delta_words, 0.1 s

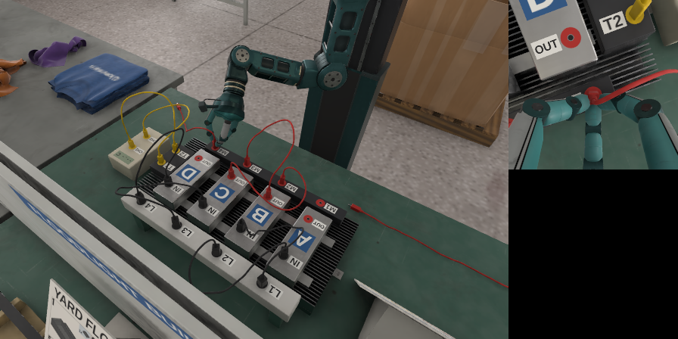R -92 657 713, -31 93 -20, -12 17 98, 1, tips 0 -13 150, 12 7 150, -1 0 149. Base. Camera 769, 2 74 67, 100 -3 0

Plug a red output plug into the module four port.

R up 2 tipaway 0 open 17t502527481i471474469m512492491 B500500500
